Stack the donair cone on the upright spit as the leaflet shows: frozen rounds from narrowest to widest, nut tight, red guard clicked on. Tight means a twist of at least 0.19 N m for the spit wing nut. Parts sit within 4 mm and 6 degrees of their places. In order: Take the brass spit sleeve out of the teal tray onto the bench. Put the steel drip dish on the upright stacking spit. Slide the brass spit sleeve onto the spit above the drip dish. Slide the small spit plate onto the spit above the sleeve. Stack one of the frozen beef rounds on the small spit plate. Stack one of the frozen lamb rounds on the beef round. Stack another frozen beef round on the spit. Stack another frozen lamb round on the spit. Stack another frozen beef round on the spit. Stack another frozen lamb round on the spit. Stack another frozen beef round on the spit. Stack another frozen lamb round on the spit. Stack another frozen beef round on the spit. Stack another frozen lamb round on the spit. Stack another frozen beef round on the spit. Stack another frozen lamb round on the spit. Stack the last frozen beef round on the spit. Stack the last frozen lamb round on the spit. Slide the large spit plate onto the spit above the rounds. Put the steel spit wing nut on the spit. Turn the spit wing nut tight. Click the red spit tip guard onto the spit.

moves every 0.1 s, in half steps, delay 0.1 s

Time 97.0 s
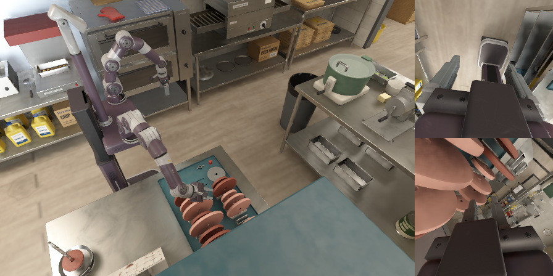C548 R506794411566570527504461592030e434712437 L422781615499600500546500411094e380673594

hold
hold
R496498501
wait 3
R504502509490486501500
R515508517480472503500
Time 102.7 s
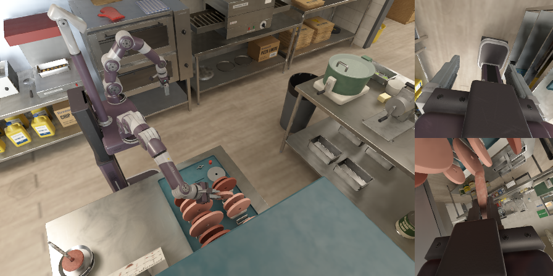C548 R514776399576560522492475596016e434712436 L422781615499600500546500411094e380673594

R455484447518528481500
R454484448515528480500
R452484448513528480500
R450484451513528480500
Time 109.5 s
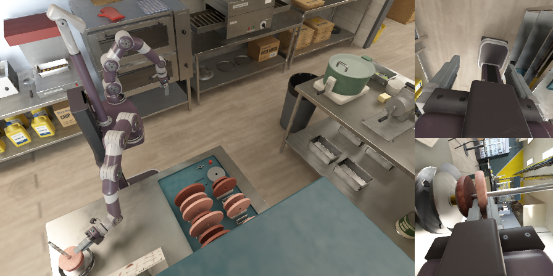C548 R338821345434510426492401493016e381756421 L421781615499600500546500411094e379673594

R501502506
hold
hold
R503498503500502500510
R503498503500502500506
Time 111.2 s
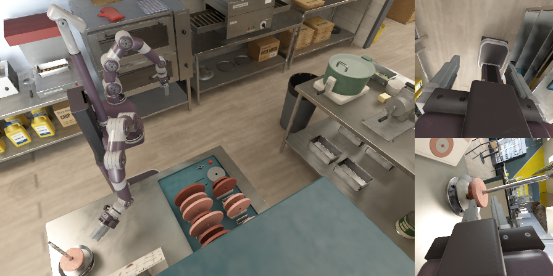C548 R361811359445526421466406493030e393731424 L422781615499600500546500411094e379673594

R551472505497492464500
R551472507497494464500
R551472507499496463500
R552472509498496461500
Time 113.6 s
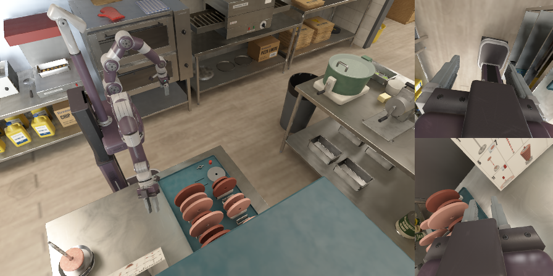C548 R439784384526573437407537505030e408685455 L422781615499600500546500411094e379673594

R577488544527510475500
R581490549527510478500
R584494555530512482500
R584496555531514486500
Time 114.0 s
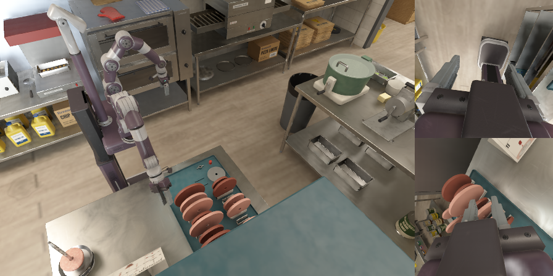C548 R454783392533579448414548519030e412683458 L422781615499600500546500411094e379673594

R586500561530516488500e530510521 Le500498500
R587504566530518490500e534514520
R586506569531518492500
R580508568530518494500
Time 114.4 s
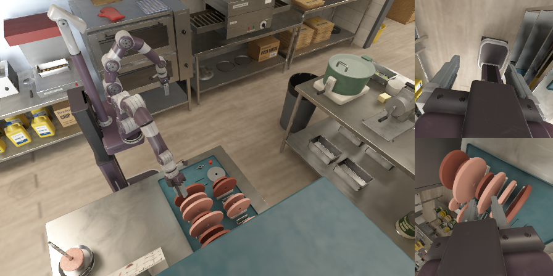C548 R474784407533587465423547544030e421685462 L422781615499600500546500411094e380673594

R570512563528518497500
R560512555524516498500
R555512554525516500500
R557516560527518499500
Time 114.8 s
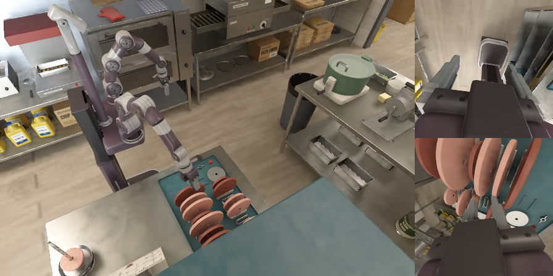C548 R488787419530593478431537562030e430688463 L422781615499600500546500411094e380673594

R557518562531518498500
R555520560532518498500
R553522561534518497500
R548522560534518497500
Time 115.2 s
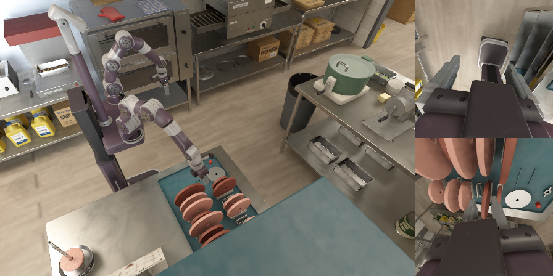C548 R501792433528596496441521578030e438694463 L422781615499600500546500411094e380673594

R546524558532516498500
R545526554532514498500
R537536546527510499500
R526546530514506498500
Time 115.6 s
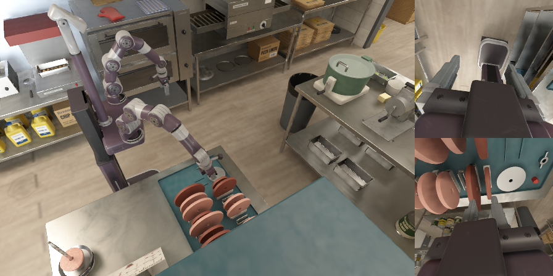C548 R511799444528595515449502586030e446703462 L422781615499600500546500411094e380673594

R516538514
R506518507501500498500
hold
hold
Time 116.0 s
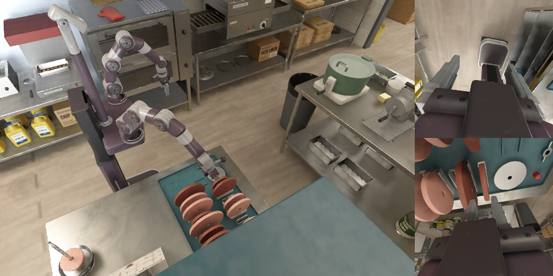C548 R513804446529594517450500587030e449707462 L422781615499600500546500411094e380673594

hold
R506526507
R514554515
R517566518
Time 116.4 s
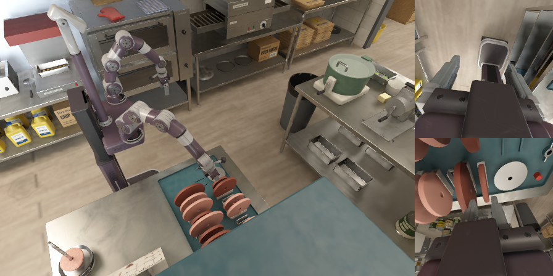C548 R515810448529594517450500587030e451712462 L422781615499600500546500411094e380673594

R519566516
R516558513
R511544510
R505524505
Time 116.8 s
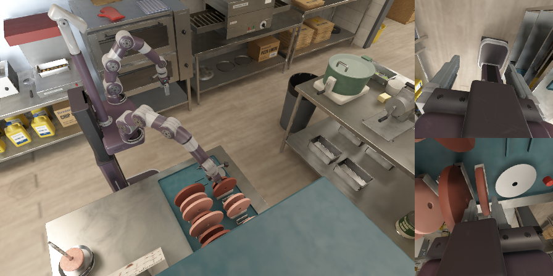C548 R519823450529594517450500587030e456722462 L422781615499600500546500411094e380673594

hold
hold
hold
hold
R498498500500500498470
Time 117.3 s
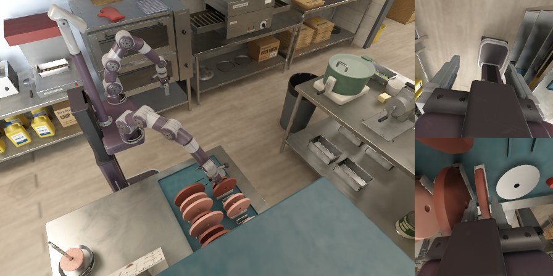C548 R519824450529594517450500587030e456723462 L422781615499600500546500411094e380673594

hold
hold
hold
R498476500
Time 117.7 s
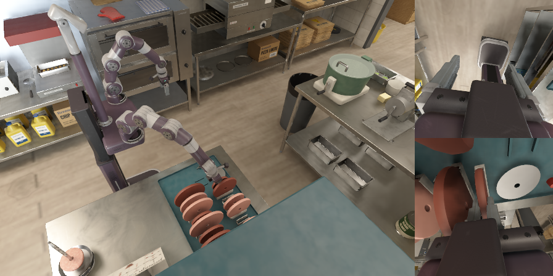C548 R519824450530594517450501587016e456723462 L422781615499600500546500411094e380673594

R498442500
R498410500
R498392500
R498384500
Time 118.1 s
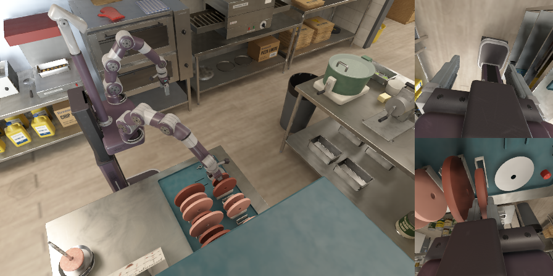C548 R519811450530594516450501587016e454715463 L422781615499600500546500411094e380673594

R500384500
R497390497500502502500
R491398490498504500500
R480420472494508500500
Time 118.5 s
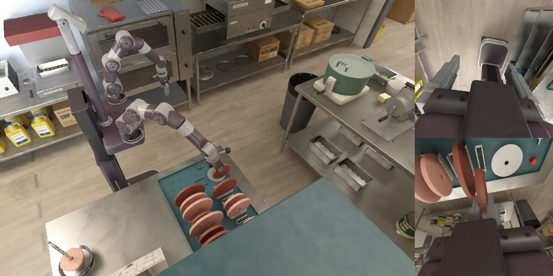C548 R518785449530594515451501587016e446697466 L422781615499600500546500411094e380673594

R463452452487514499500
R447474431481520499500
R435482418479524497500
R428482413476526496500
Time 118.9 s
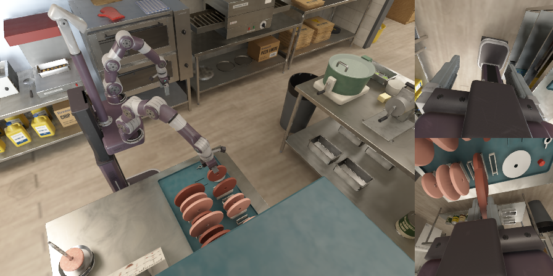C548 R510779438532595502462511592016e440691466 L422781615499600500546500411094e380673594

R424480412476526496500
R420480415478524495500
R419482418480524493500
R417482420480524493500
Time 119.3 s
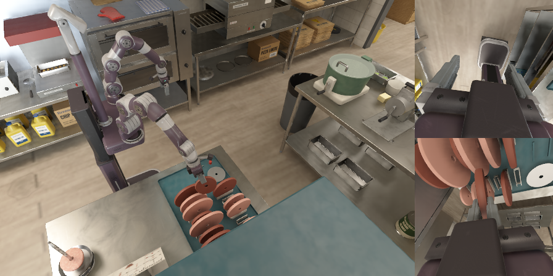C548 R494775419535592481480527594016e430685464 L422781615499600500546500411094e380673594

R416482421482524492500
R414482423483524490500
R413482425482524488500
R409480426482524488500
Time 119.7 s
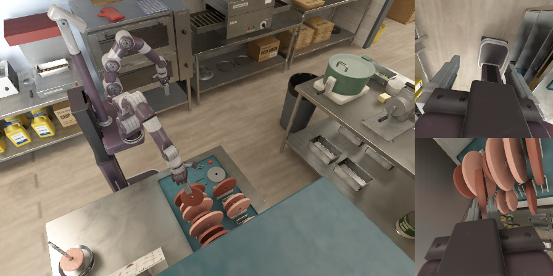C548 R477773401536585463500540592016e420681463 L422781615499600500546500411094e380673594

R405480429483524490500
R403482430482524492500
R402482430480522493500e469488483 Le500502500
R398482433479522491500e469490483
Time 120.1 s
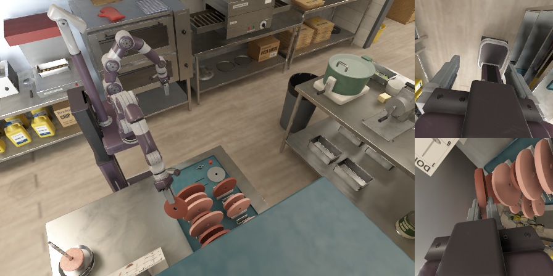C548 R455769384534575443520553582016e410678460 L422781615499600500546500411094e380673594

R395480436480524493500e467498486
R393480439478526495500e468504490
R392478441475526500500e472506489
R390480444474526505500e476506486
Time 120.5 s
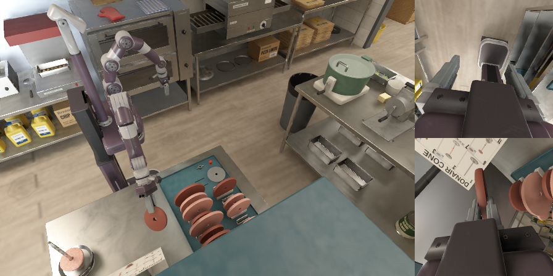C548 R433765370525564427536564568016e403679457 L422781615499600500546500411094e379673594

R391480447475528508500e477508481
R392482451476528512500e481508482
R392482458477528516500e486512479
R395482461478528520500e488514476
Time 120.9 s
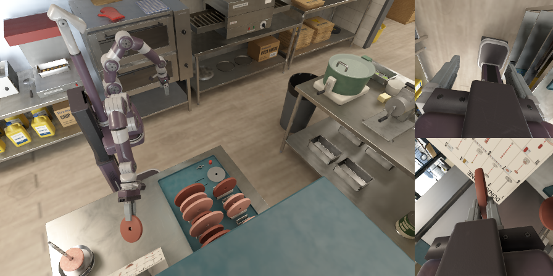C548 R410762359504551414542577548016e399681453 L422781615499600500546500411094e379673594

R398480464479528522500e489516474
R401482470481528521500e491518471
R402482474483528521500e491518471
R405482477485528522500e490522470
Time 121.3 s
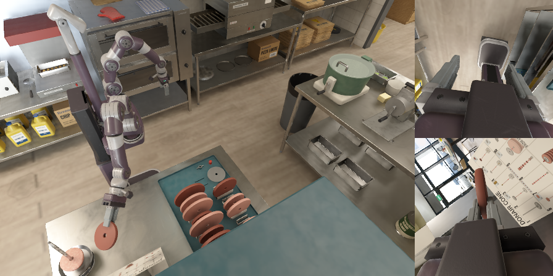C548 R389759352479538410536589529016e396684447 L422781615499600500546500411094e380673594

R408482480488530524500e492524469
R409482482488530524500e492526467
R412484486488530526500e490528468
R415484489490530525500e489530466
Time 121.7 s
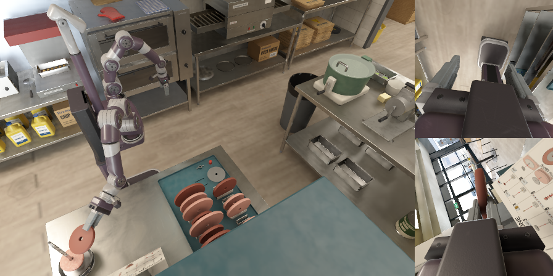C548 R372756348457527414527595516016e394688442 L422781615499600500546500411094e380673594

R417484490491530523500e489532466
R417482492491532521500e487534466
R420484496491532521500e487538466
R423484497493532520500e485538467
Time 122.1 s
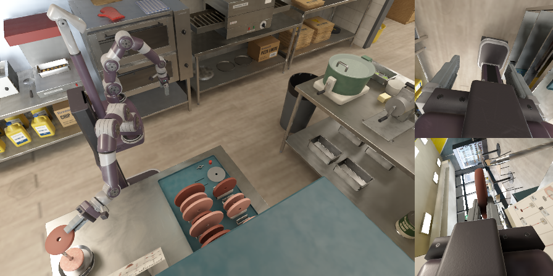C548 R352753345432511427511599505016e391696433 L422781615499600500546500411094e379673594

R426486501493532520500e483542465
R443504502494526516500e487548464
R468534502496514509500
R488540503497506505500
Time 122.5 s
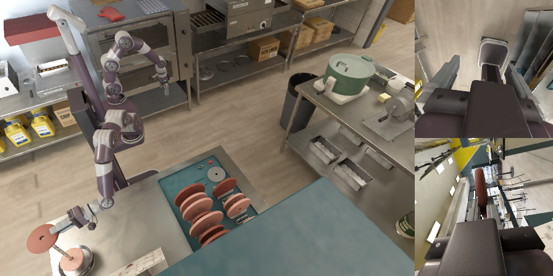C548 R340756344420501440501600501016e389706426 L421781615499600500546500411094e379673594

R497518505
hold
R499496504
hold
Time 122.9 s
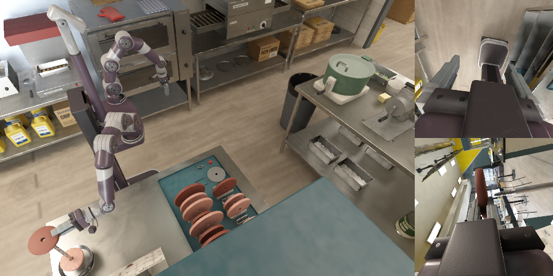C548 R340758344419500441500600500016e388709425 L422781615499600500546500411094e379673594

hold
hold
R503496503
R503496503
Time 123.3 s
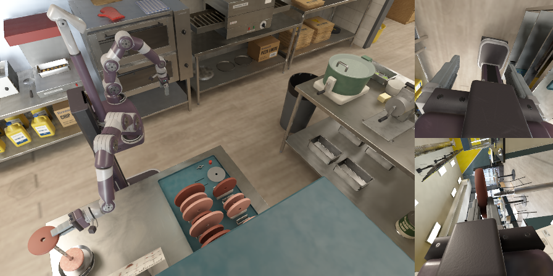C548 R340758344419500441500600500016e389709425 L422781615499600500546500411094e379673594

hold
hold
R503514503
R507534504498500500500
R505546505
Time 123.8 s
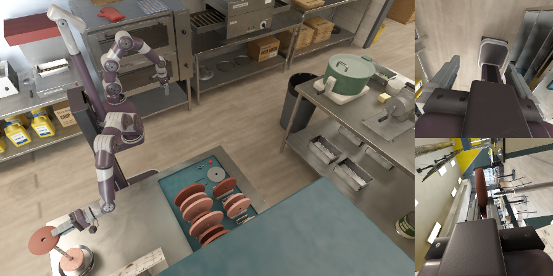C548 R340760344419500441500600500016e389710425 L422781615499600500546500411094e379673594

R501556504
R499574504
R501594504
R501606504
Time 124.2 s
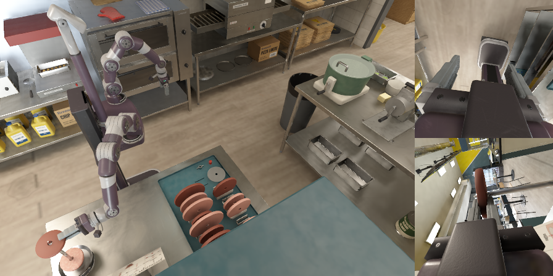C548 R341776344419500442500600499016e389725420 L422781615499600500546500411094e379673594

R501608504
R501608506
R501604506500498498500
R501590506503498495500
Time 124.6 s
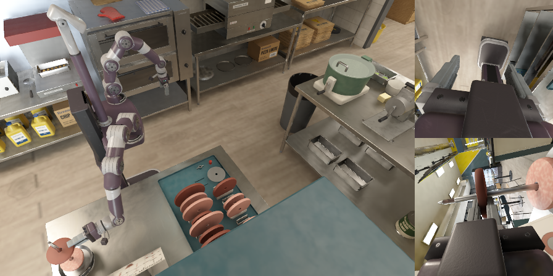C548 R341800344419500442500600499016e389747418 L422781615499600500546500411094e379673594

R501574506506498492500
R501560506508500490500
R501546506508500490500
R501524506506500492500
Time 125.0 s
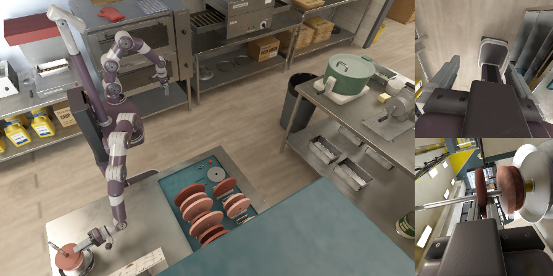C548 R341816344419507441506600503016e389757418 L421781615499600500546500411094e379673594

hold
R503500505
hold
hold
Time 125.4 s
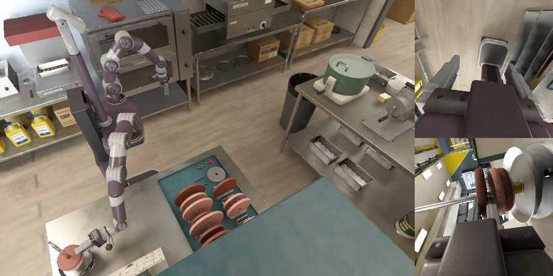C548 R341818344420510441508600505016e389757418 L421781615499600500546500411094e379673594

R502498508500502500510
R502498508500502500506
hold
hold
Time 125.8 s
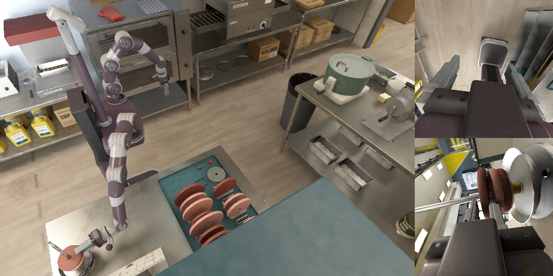C548 R341818345420510441508600505022e389757419 L421781615499600500546500411094e379673594

R503496503
R518496514
R536494528
R551482537
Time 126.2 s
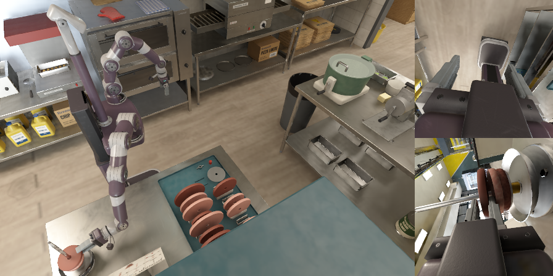C548 R343818347419510442509599505022e392755419 L421781615499600500546500411094e379673594

R556466539500500500500
R543440532
R526416520
R511404510
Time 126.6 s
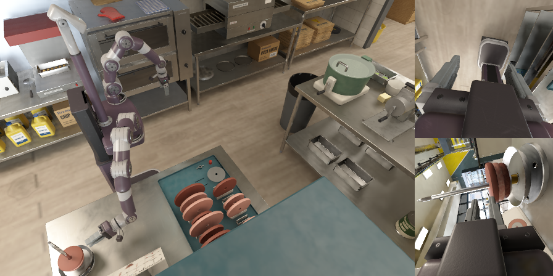C548 R353811353420510441509599506022e397745419 L422781615499600500546500411094e379673594

R500404502
R498418500
R498438500
R498464500
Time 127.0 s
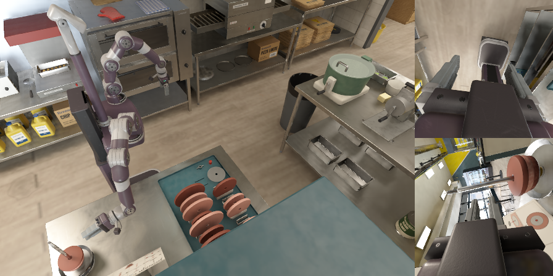C548 R355791355420511441509599506022e398724422 L422781615499600500546500411094e379673594

hold
hold
hold
hold
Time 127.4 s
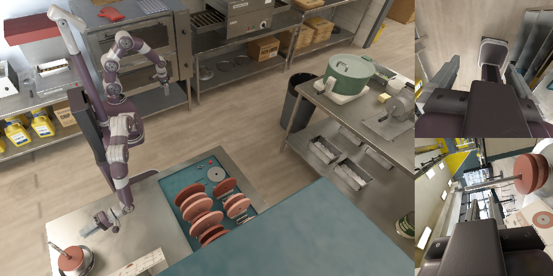C548 R355788354420510442509599506022e398723422 L422781615499600500546500411094e379673594

B503501499
B509502498
B517504497
B524505496
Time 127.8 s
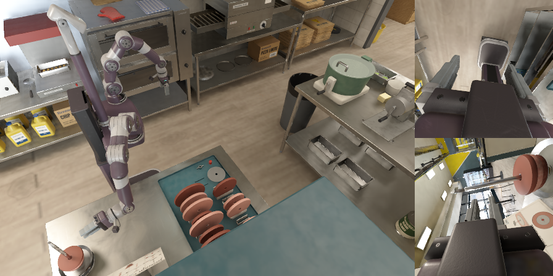C548 R355788356419511442509599506022e401723425 L423781616500600500546500411094e383673596

B530506494
B535508492
B541510491
B547510491
